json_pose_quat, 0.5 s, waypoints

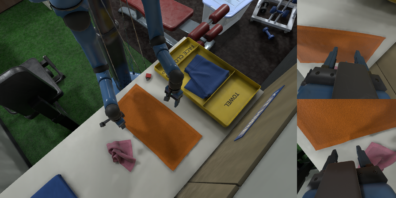R 384 -362 78, 0 0 -100, 100 -3 0, 61. L 543 -54 170, 13 -16 -98, 99 4 12, 55. Base. Camera 783 -437 1206, -31 26 -91, 70 71 -4
{"right": {"position": [0.384, -0.362, 0.078], "rotation": [0.000, -0.719, -0.695, 0.003], "gripper": 0.061}, "left": {"position": [0.543, -0.054, 0.170], "rotation": [0.103, 0.693, 0.714, -0.015], "gripper": 0.055}, "base": [0.000, 0.000, 0.000]}

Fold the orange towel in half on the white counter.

{"right": {"position": [0.451, -0.345, 0.079], "rotation": [0.000, -0.718, -0.696, 0.002], "gripper": 0.058}, "left": {"position": [0.526, -0.065, 0.122], "rotation": [0.067, 0.690, 0.720, -0.029]}}
